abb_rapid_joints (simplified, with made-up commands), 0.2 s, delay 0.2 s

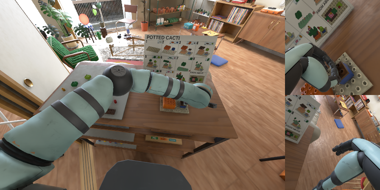R joints 113 97 -68 107 -132 123 -164, 451 -369 376, -8 4 -100, 90 -42 -9, 81, tips 13 -10 103, 18 89 104, 3 90 105. L joints 102 2 -91 70 83 -89 125, 491 -175 40, 0 0 -100, -100 1 0, 0, tips 15 -33 91, 16 -43 92, 5 -37 62. Torso joints 231. Base. Head 7 43. Camera 149 7 500, 62 9 -78, 12 -99 -2
T_ROB_R: MoveAbsJ [113.3,96.5,-68.0,106.6,-131.7,122.7,-163.7], v10, fine, tool0;
T_ROB_R: g_MoveTo 80.6;
T_ROB_R: Set_thumb [12.7,-10.4,103.3];
T_ROB_R: Set_index [17.8,89.0,104.3];
T_ROB_R: Set_middle [3.4,89.6,105.3];
T_ROB_L: MoveAbsJ [102.2,1.9,-90.8,70.4,82.9,-89.0,125.0], v10, fine, tool0;
T_ROB_L: g_MoveTo 0.0;
T_ROB_L: Set_thumb [14.9,-32.9,90.6];
T_ROB_L: Set_index [16.3,-42.8,92.2];
T_ROB_L: Set_middle [5.3,-36.8,62.5];
Set_torso [231.1];
Set_base [0.0,0.0,0.0];
Set_head [7.0,42.8];

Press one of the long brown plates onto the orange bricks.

T_ROB_R: MoveAbsJ [113.3,96.6,-68.0,106.8,-131.7,122.8,-163.6], v10, fine, tool0;
T_ROB_R: Set_thumb [12.6,-10.3,103.3];
T_ROB_L: MoveAbsJ [103.4,2.6,-89.8,71.3,84.5,-90.3,125.1], v30, fine, tool0;
T_ROB_L: Set_thumb [15.8,-40.0,86.7];
T_ROB_L: Set_index [17.2,-35.2,87.3];
T_ROB_L: Set_middle [5.3,-36.8,59.5];
Set_base [-0.1,0.1,0.0];
